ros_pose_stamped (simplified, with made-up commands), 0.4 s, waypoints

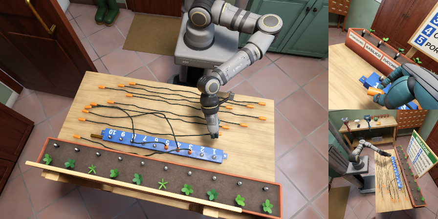R 509 136 88, 4 28 -96, 100 6 6, 2, tips 11 28 104, 14 48 105, 6 37 57. Base. Camera 795 17 892, -40 -12 -91, -20 98 -4
pose: {position: {x: 0.5093, y: 0.1362, z: 0.0884}, orientation: {x: -0.676, y: -0.723, z: -0.117, w: 0.083}}
gripper: {position: 0.0023}
thumb: {thumb_x: 0.0114, thumb_y: 0.0276, thumb_z: 0.1041}
index: {index_x: 0.0143, index_y: 0.0479, index_z: 0.1054}
middle: {middle_x: 0.0056, middle_y: 0.0372, middle_z: 0.0569}
base: {forward: 0.0000, left: 0.0000, turn_left: 0.000}

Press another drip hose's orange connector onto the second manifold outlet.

pose: {position: {x: 0.5216, y: 0.1307, z: 0.1293}, orientation: {x: -0.658, y: -0.751, z: -0.013, w: -0.056}}
gripper: {position: 0.0000}
thumb: {thumb_x: 0.0159, thumb_y: 0.0488, thumb_z: 0.0960}
index: {index_x: 0.0170, index_y: 0.0276, index_z: 0.0955}
middle: {middle_x: 0.0056, middle_y: 0.0372, middle_z: 0.0542}
base: {forward: 0.0001, left: 0.0000, turn_left: 0.000}
